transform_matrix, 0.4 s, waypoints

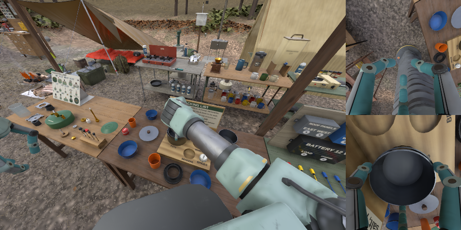R 623 -193 115, 1 0 -100, -8 100 0, 138, tips 0 -79 147, 67 36 147, -67 36 147. L 353 331 464, 0 0 -100, 86 -50 0, 40, tips 0 28 147, 24 -14 147, -24 -14 147. Base. Head -15 42. Camera 108 -19 757, 71 -19 -67, -26 -97 0
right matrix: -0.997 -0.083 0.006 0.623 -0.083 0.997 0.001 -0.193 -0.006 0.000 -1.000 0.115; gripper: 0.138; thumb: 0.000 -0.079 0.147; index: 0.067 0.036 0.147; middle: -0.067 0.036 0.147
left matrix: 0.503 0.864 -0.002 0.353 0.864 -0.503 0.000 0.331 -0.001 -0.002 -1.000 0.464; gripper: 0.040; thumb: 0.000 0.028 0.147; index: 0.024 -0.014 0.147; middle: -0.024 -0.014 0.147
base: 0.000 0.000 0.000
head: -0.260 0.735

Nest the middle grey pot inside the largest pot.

right matrix: -0.996 -0.092 0.003 0.623 -0.092 0.996 0.000 -0.193 -0.003 0.000 -1.000 0.116; gripper: 0.142; thumb: 0.000 -0.084 0.146; index: 0.071 0.039 0.147; middle: -0.072 0.038 0.147
left matrix: 0.503 0.864 -0.004 0.353 0.864 -0.503 -0.002 0.331 -0.004 -0.003 -1.000 0.464; thumb: 0.000 0.027 0.147
